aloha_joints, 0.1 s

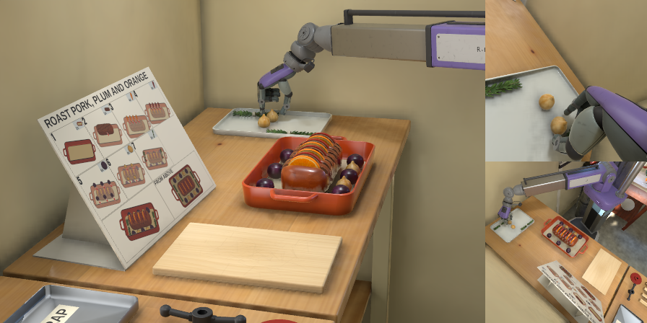R joints 17 85 284 28 -58 -60, 876 -168 38, 5 -9 -99, 85 53 0, 22, tips 15 19 122, 15 76 123, 6 36 87, -9 31 78, -18 32 70. Torso joints 672. Base. Camera -222 1684 648, 51 -79 -33, -84 -54 -2
[0.297, 1.476, 0.284, 0.489, -1.010, -1.050, 0.23, 0.015, 0.019, 0.122, 0.015, 0.076, 0.123, 0.006, 0.036, 0.087, -0.009, 0.031, 0.078, -0.018, 0.032, 0.070, 0.672, 0.000, 0.000, 0.000]

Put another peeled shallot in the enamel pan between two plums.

[0.297, 1.461, 0.285, 0.494, -0.996, -1.060, 0.23, 0.015, 0.019, 0.122, 0.015, 0.076, 0.123, 0.006, 0.037, 0.086, -0.009, 0.031, 0.078, -0.018, 0.033, 0.070, 0.672, 0.000, 0.000, 0.000]
